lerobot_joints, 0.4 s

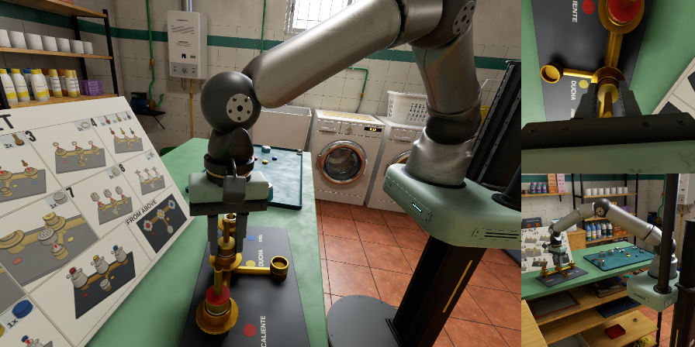R joints -39 54 -17 68 16 60 97, 606 331 943, 0 1 -100, 97 25 0, 29. Torso joints 573. Base. Camera 578 654 1210, -5 -92 -39, -100 2 8
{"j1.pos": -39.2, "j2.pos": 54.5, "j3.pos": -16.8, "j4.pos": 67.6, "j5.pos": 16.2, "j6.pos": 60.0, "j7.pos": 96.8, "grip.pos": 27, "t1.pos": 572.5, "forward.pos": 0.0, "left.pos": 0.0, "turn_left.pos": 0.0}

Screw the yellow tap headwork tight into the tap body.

{"j1.pos": -42.2, "j2.pos": 55.8, "j3.pos": -23.0, "j4.pos": 67.0, "j5.pos": 21.6, "j6.pos": 61.6, "j7.pos": 122.7, "grip.pos": 0, "t1.pos": 572.5, "forward.pos": -0.2, "left.pos": 0.0, "turn_left.pos": 0.0}
